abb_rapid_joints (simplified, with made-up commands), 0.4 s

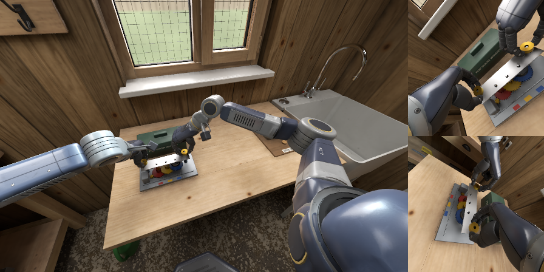R joints 39 82 -83 88 98 -64 -29, 506 -69 86, 0 -1 -100, 29 96 -1, 20, tips 15 29 124, 24 64 125, 6 64 125, -9 40 60, -21 39 54. L joints 39 93 -93 108 58 -69 66, 503 97 86, 0 1 -100, -99 17 0, 18, tips 16 -31 123, 23 -66 125, 5 -63 125, -10 -40 60, -21 -39 54. Torso joints 518. Base. Head -18 43. Camera 112 -25 544, 69 -23 -69, -31 -95 0
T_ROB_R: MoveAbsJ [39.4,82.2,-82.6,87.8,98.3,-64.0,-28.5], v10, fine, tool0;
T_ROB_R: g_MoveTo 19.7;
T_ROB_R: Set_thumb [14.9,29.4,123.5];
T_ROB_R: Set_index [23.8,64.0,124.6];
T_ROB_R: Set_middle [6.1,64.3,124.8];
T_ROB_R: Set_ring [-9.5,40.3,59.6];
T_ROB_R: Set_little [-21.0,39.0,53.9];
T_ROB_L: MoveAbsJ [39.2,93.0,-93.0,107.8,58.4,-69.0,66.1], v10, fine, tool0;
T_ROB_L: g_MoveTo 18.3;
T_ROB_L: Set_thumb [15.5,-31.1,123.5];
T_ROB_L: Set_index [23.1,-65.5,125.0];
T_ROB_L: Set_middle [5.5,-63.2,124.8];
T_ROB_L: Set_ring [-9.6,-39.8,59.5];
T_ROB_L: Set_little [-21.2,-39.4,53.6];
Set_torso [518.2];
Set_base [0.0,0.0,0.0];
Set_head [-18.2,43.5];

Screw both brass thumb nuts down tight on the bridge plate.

T_ROB_R: MoveAbsJ [40.8,87.3,-88.6,102.2,70.0,-58.8,30.0], v150, fine, tool0;
T_ROB_R: g_MoveTo 4.3;
T_ROB_R: Set_thumb [16.5,51.5,115.5];
T_ROB_R: Set_index [21.9,53.9,121.7];
T_ROB_R: Set_middle [5.9,54.1,120.8];
T_ROB_R: Set_ring [-9.5,41.3,56.6];
T_ROB_R: Set_little [-21.1,40.3,51.3];
T_ROB_L: MoveAbsJ [46.7,90.3,-90.9,100.2,85.3,-52.4,8.5], v80, fine, tool0;
T_ROB_L: g_MoveTo 3.4;
T_ROB_L: Set_thumb [16.5,-52.1,115.5];
T_ROB_L: Set_index [21.6,-52.5,121.0];
T_ROB_L: Set_middle [5.5,-52.6,120.5];
T_ROB_L: Set_ring [-9.6,-40.8,57.5];
T_ROB_L: Set_little [-21.2,-40.4,51.6];
Set_base [0.0,-0.1,0.0];
